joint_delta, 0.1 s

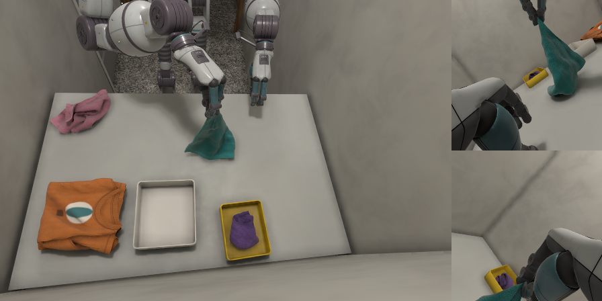R joints 34 14 -35 122 4 -69 15, 658 50 255, 48 9 -87, 76 44 47, 0, tips 19 50 152, 33 61 155, 7 59 153. L joints -12 19 2 133 12 -49 7, 488 251 74, 37 -4 -93, -92 10 -37, 42, tips 21 -27 153, 30 -89 155, 6 -89 155. Torso joints 550. Base. Camera 1035 -42 822, -40 18 -90, 14 98 13

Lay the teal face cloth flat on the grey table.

R483516496517503474494500t506525490i495482492m500493496 L500500500500499500500501t500500500 B500500500
